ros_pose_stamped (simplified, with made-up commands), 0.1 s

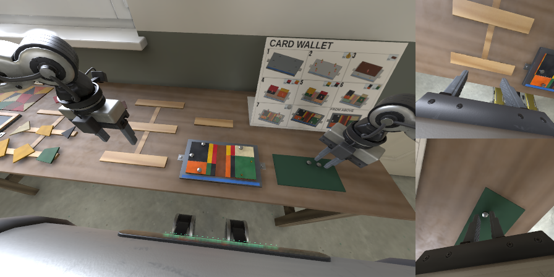R 350 -344 35, 0 0 -100, -75 -66 0, 21. L 315 275 123, 0 1 -100, -3 -100 -1, 72. Base. Head 5 54. Camera 113 7 435, 59 6 -81, 10 -100 0
right_pose: {position: {x: 0.3495, y: -0.3439, z: 0.0345}, orientation: {x: 0.911, y: -0.413, z: 0.001, w: 0.000}}
right_gripper: {position: 0.0210}
left_pose: {position: {x: 0.3153, y: 0.2753, z: 0.1228}, orientation: {x: -1.000, y: 0.013, z: 0.000, w: 0.007}}
left_gripper: {position: 0.0720}
base: {forward: 0.0000, left: 0.0000, turn_left: 0.000}
head: {pan: 0.095, tilt: 0.943}

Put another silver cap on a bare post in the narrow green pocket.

right_pose: {position: {x: 0.3495, y: -0.3445, z: 0.0237}, orientation: {x: 0.911, y: -0.413, z: 0.001, w: 0.001}}
left_pose: {position: {x: 0.3156, y: 0.2753, z: 0.1227}, orientation: {x: -1.000, y: 0.013, z: 0.000, w: 0.007}}
base: {forward: 0.0000, left: -0.0001, turn_left: 0.000}
head: {pan: 0.093, tilt: 0.942}
